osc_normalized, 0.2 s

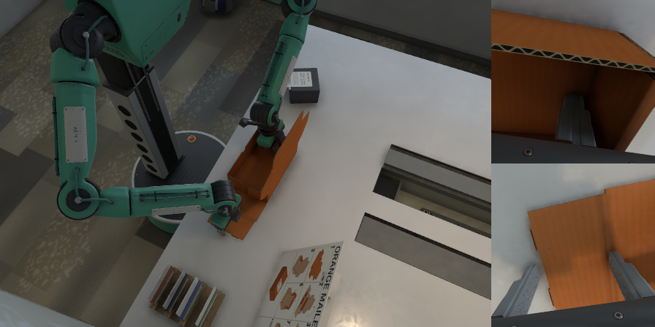R 527 -324 14, 1 4 -100, 0 100 4, 81. L 534 -2 16, 20 8 -98, 0 100 9, 0. Base. Camera 843 -704 1218, -27 43 -86, 87 49 -3

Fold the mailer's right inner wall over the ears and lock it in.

[-0.005, 0.048, 0.008, 0.015, -0.002, -0.003, -0.45, 0.002, -0.003, -0.001, 0.000, 0.000, 0.000, 0.99, 0.000, 0.000, 0.000]
